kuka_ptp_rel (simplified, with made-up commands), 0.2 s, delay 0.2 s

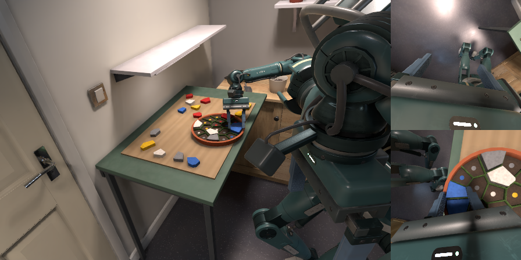R joints 106 117 -112 125 -68 79 -75, 251 -370 51, 9 54 -84, 99 -16 0, 49. L joints 162 65 -116 113 133 -115 51, 284 306 347, 0 0 -100, 0 -100 0, 110. Torso joints 255. Base. Camera 423 489 626, 1 -83 -55, -99 6 -10

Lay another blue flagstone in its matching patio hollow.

R: GRIP(64.4)
